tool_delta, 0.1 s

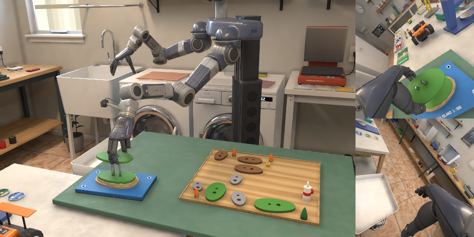R -313 379 1900, 0 100 0, -98 0 -21, 96, tips 15 -12 123, 21 106 124, 4 106 125, -13 107 122, -28 104 102. L -227 529 1137, 1 100 -1, 28 1 96, 71, tips 15 -3 124, 24 -90 125, 6 -88 125, -10 -43 56, -22 -42 51. Base. Camera 657, -1 33 94, 100 3 0

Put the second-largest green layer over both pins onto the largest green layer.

R500500500 L499500526500505500485t501484500i500508500m500508499r499500501l500500500 B500500500
